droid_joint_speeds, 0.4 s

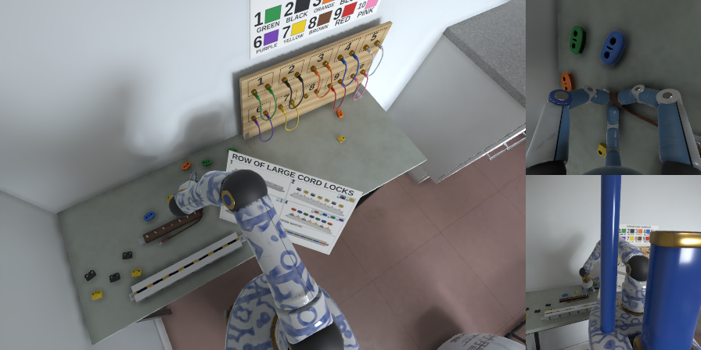R joints -8 66 28 94 -106 42 -55, 618 193 6, 54 -14 -83, -81 20 -56, 15, tips 0 -15 133, 14 8 132, -14 7 132. Torso joints 586. Base. Camera 176 105 1016, 38 -16 -91, -29 -95 4

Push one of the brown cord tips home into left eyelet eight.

[-0.01, 0.01, 0.00, -0.02, 0.01, 0.00, -0.01, 0.96, 0.000, -0.002, 0.000, 0.002, 0.000, 0.001, 0.011, -0.005, 0.001, 0.000, 0.000, 0.000, 0.000]
